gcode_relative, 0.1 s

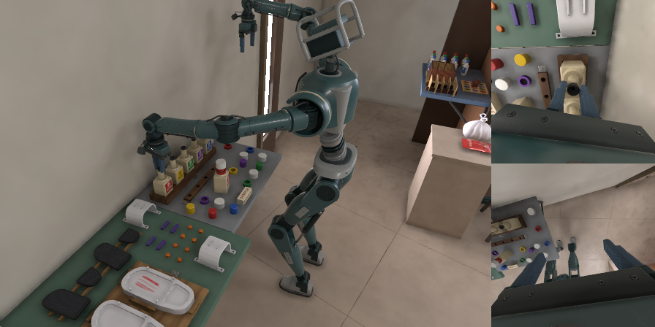R 505 -238 462, 0 0 -100, 0 -100 0, 110. L 562 491 155, 1 1 -100, 97 -24 0, 26. Base. Camera -225 1368 985, 34 -74 -58, -91 -42 1

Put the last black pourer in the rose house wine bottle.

T2 G91 G1 X0.0 Y0.0 Z0.0 A0.0 B0.0 C0.0 S34.4
